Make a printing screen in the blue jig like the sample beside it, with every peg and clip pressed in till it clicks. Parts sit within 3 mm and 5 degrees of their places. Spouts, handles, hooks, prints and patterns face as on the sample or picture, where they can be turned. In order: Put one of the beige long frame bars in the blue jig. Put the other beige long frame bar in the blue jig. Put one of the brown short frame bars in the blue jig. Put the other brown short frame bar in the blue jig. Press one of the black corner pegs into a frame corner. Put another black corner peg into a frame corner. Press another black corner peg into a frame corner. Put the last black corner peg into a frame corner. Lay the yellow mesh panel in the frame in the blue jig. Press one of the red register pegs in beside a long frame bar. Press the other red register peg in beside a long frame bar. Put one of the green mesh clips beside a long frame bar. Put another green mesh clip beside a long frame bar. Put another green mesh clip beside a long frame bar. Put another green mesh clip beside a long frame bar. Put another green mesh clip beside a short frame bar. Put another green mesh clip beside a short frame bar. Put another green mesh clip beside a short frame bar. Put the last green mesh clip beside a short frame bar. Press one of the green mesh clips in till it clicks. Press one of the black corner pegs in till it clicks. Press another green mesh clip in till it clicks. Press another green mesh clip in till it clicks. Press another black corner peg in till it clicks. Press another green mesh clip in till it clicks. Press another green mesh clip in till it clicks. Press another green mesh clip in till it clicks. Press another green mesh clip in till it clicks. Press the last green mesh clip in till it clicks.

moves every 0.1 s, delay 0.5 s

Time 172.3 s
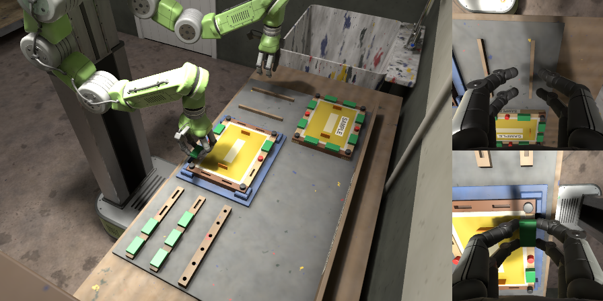C546 R480679427499600499411500545020t518483645i518519646m482518645r482482646e409640446 L540668521500600500545500589030t518523646i518477646m482477647r482523647e469631533

hold
hold
R498503501
R497506501499500499500
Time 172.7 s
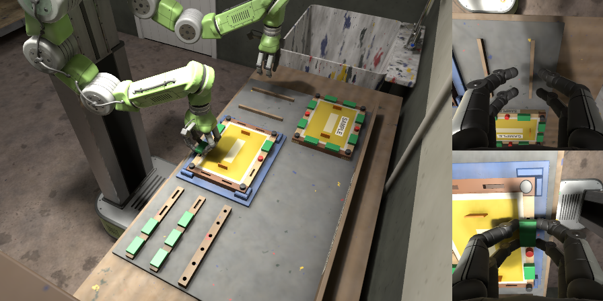C546 R482682432500600500411500545020t518483645i518519646m482518645r482482646e410642447 L540668521500600500545500589030t518523646i518477646m482477647r482523647e469631533

R498506500
R499506500
R499505500
R499504500
hold
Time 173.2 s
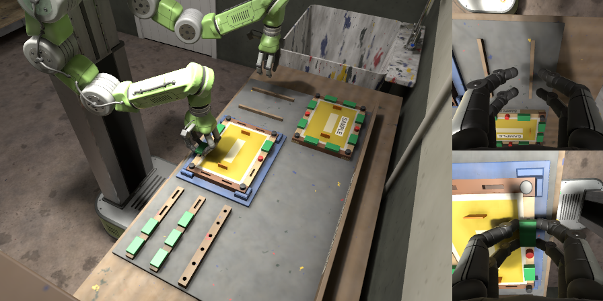C546 R482683432500600500411500545020t518483645i518519646m482518645r482482646e410642447 L540668521500600500545500589030t518523646i518477646m482477647r482523647e469631533

hold
R499500500
hold
Rt500515493i500477490m500477490r500522490
